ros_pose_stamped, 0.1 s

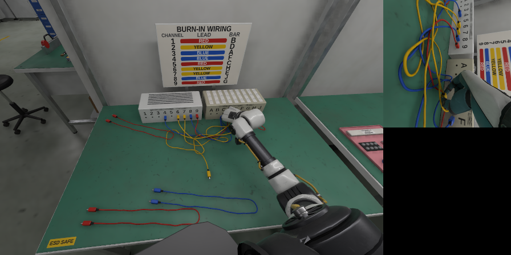R 540 -494 855, 36 -55 -75, 83 56 0, 1, tips 15 36 124, 16 59 125, 7 45 63, -10 43 56, -22 42 51. Base. Head -25 44. Camera 87 -40 1435, 62 -30 -73, -42 -91 2
pose: {position: {x: 0.5399, y: -0.4938, z: 0.8551}, orientation: {x: 0.440, y: 0.826, z: -0.168, w: 0.310}}
gripper: {position: 0.0015}
thumb: {thumb_x: 0.0148, thumb_y: 0.0357, thumb_z: 0.1236}
index: {index_x: 0.0157, index_y: 0.0593, index_z: 0.1246}
middle: {middle_x: 0.0068, middle_y: 0.0449, middle_z: 0.0633}
ring: {ring_x: -0.0102, ring_y: 0.0427, ring_z: 0.0562}
little: {little_x: -0.0218, little_y: 0.0418, little_z: 0.0511}
base: {forward: 0.0000, left: 0.0000, turn_left: 0.000}
head: {pan: -0.437, tilt: 0.769}

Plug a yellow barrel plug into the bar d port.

pose: {position: {x: 0.5353, y: -0.4884, z: 0.8660}, orientation: {x: 0.367, y: 0.864, z: -0.136, w: 0.315}}
gripper: {position: 0.0000}
thumb: {thumb_x: 0.0168, thumb_y: 0.0487, thumb_z: 0.1195}
index: {index_x: 0.0177, index_y: 0.0463, index_z: 0.1206}
middle: {middle_x: 0.0067, middle_y: 0.0450, middle_z: 0.0635}
ring: {ring_x: -0.0106, ring_y: 0.0423, ring_z: 0.0568}
little: {little_x: -0.0215, little_y: 0.0418, little_z: 0.0510}
head: {pan: -0.435, tilt: 0.769}
